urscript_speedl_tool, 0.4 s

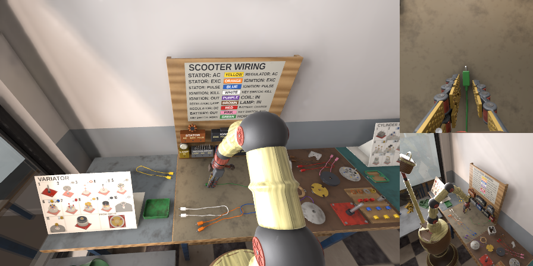R 66 839 520, -21 98 -2, -10 0 100, 23. Base. Camera 864, 0 65 76, 100 0 0

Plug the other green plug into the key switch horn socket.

speedl(in_tool([0.000, 0.001, 0.003, 0.00, 0.00, 0.00]), a=5)
rq_move(254)
set_base([0.000, 0.000, 0.000])
